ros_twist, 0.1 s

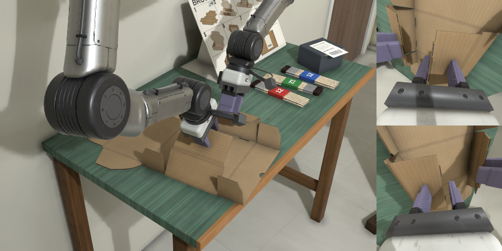R -31 -76 115, -1 47 -88, -3 88 47, 40. L -35 53 114, 1 -47 -88, -3 88 -47, 40. Base. Camera -476 836 770, 44 -69 -58, -85 -53 -1

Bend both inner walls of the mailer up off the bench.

right_twist: {linear: {x: 0.011, y: -0.296, z: 0.074}, angular: {x: -0.13, y: 0.01, z: 0.01}}
right_gripper: {position: 0.040}
left_twist: {linear: {x: -0.007, y: 0.277, z: 0.076}, angular: {x: 0.20, y: 0.01, z: 0.01}}
left_gripper: {position: 0.040}
cmd_vel: {linear: {x: 0.000, y: 0.000}, angular: {z: 0.00}}
